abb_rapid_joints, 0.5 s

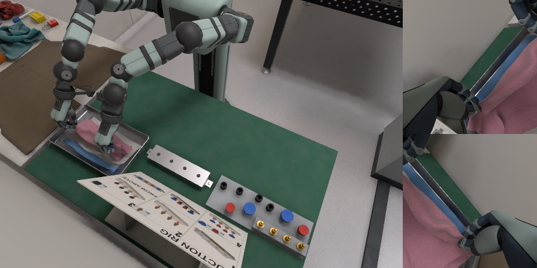R joints 116 10 45 58 44 -14 -32, 694 -139 79, -1 1 -100, 100 1 -1, 0, tips 13 30 105, 17 43 103, 4 42 101, -9 41 98. L joints 116 -7 40 49 44 -20 -19, 691 40 84, 0 -1 -100, -100 -2 0, 0, tips 13 -32 105, 18 -43 103, 4 -41 102, -9 -40 98. Torso joints 618. Base. Camera 869 518 802, -45 -27 -85, -51 86 -1
T_ROB_R: MoveAbsJ [116.4,9.9,45.5,57.8,43.6,-14.0,-32.4], vmax, fine, tool0;
T_ROB_R: g_MoveTo 0.0;
T_ROB_R: Set_thumb [13.3,30.5,105.1];
T_ROB_R: Set_index [17.1,42.8,103.2];
T_ROB_R: Set_middle [4.2,42.4,101.4];
T_ROB_R: Set_ring [-9.4,40.7,97.7];
T_ROB_L: MoveAbsJ [115.8,-7.0,40.0,48.8,43.7,-19.6,-19.2], vmax, fine, tool0;
T_ROB_L: g_MoveTo 0.0;
T_ROB_L: Set_thumb [13.1,-31.7,105.1];
T_ROB_L: Set_index [17.8,-43.2,103.4];
T_ROB_L: Set_middle [3.9,-41.3,101.5];
T_ROB_L: Set_ring [-9.5,-40.0,97.9];
Set_torso [618.4];
Set_base [0.0,0.0,0.0];

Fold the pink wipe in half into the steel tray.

T_ROB_R: MoveAbsJ [124.1,13.2,47.1,66.9,47.5,-14.1,-30.3], vmax, fine, tool0;
T_ROB_R: Set_thumb [13.3,34.3,103.6];
T_ROB_R: Set_index [16.8,40.1,102.4];
T_ROB_R: Set_middle [4.2,40.7,100.5];
T_ROB_R: Set_ring [-9.3,40.6,97.6];
T_ROB_L: MoveAbsJ [124.9,-4.3,43.1,57.6,47.4,-20.8,-17.8], vmax, fine, tool0;
T_ROB_L: g_MoveTo 0.5;
T_ROB_L: Set_thumb [13.2,-36.3,103.9];
T_ROB_L: Set_index [17.5,-39.9,102.0];
T_ROB_L: Set_middle [4.2,-40.4,101.3];
T_ROB_L: Set_ring [-9.3,-39.9,98.0];
